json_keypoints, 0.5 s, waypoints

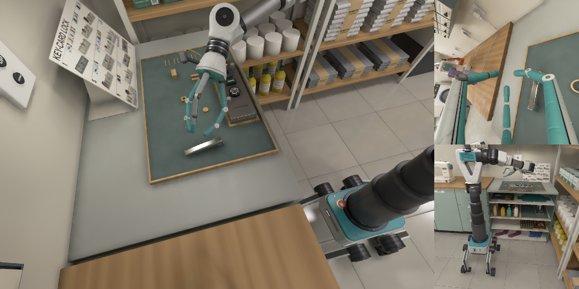R 678 -229 1005, 47 72 -51, -24 -45 -86, 38, tips 0 -25 200, 22 13 200, -22 13 200. Base. Camera 673 123 1466, -7 -53 -84, -97 24 -7
{"arm": {"points": [621.3, -314.9, 1066.8, 685.3, -215.7, 1030.5, 671.0, -242.0, 980.4], "thumb": [0.0, -25.4, 199.5], "index": [22.1, 12.8, 199.8], "middle": [-22.4, 12.9, 199.6]}, "base": [0.0, 0.0, 0.000]}

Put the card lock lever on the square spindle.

{"arm": {"points": [617.3, -332.5, 1066.1, 674.2, -232.4, 1021.5, 657.7, -261.1, 973.8], "thumb": [0.0, -25.3, 199.5], "index": [22.2, 13.0, 199.8], "middle": [-22.4, 13.0, 199.5]}}
